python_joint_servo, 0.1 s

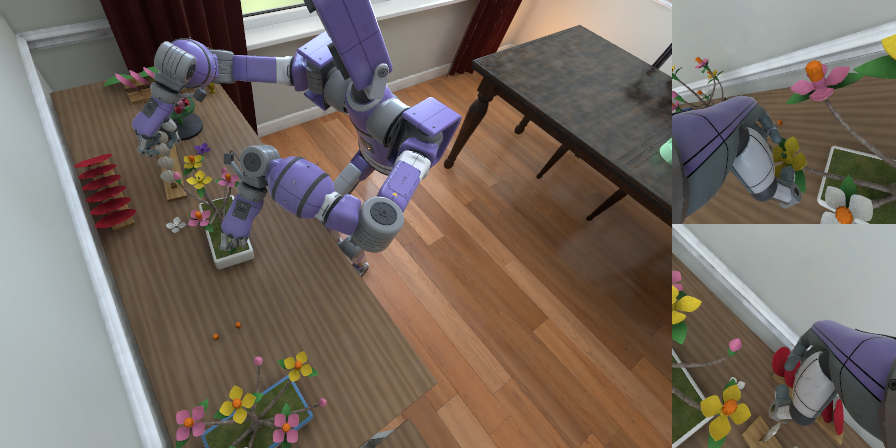R joints 112 51 -49 101 64 -94 36, 588 -243 257, 1 0 -100, 100 6 1, 12, tips 17 28 107, 18 66 108, 6 44 74, -10 40 66. L joints 126 24 -84 101 58 -99 99, 575 38 169, 0 -8 -100, -90 -43 3, 22, tips 17 -21 107, 17 -72 108, 6 -43 75, -10 -40 66. Torso joints 313. Base. Camera 769 477 923, -45 -34 -83, -71 69 11
right.servo_j([1.962, 0.895, -0.855, 1.771, 1.116, -1.635, 0.623])
right.gripper.move(0.012)
right.move_thumb(0.017, 0.028, 0.107)
right.move_index(0.018, 0.066, 0.108)
right.move_middle(0.006, 0.044, 0.074)
right.move_ring(-0.010, 0.040, 0.066)
left.servo_j([2.202, 0.427, -1.471, 1.765, 1.010, -1.720, 1.728])
left.gripper.move(0.022)
left.move_thumb(0.017, -0.021, 0.107)
left.move_index(0.017, -0.072, 0.108)
left.move_middle(0.006, -0.043, 0.075)
left.move_ring(-0.010, -0.040, 0.066)
torso.move(0.313)
base.move(0.000, 0.000, 0.000)

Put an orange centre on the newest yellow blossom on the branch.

right.servo_j([1.962, 0.894, -0.855, 1.771, 1.115, -1.635, 0.623])
right.move_ring(-0.010, 0.041, 0.066)
left.servo_j([2.234, 0.460, -1.464, 1.763, 1.027, -1.709, 1.661])
left.gripper.move(0.020)
left.move_thumb(0.017, -0.021, 0.106)
left.move_index(0.017, -0.070, 0.107)
left.move_middle(0.006, -0.043, 0.074)
left.move_ring(-0.010, -0.041, 0.065)
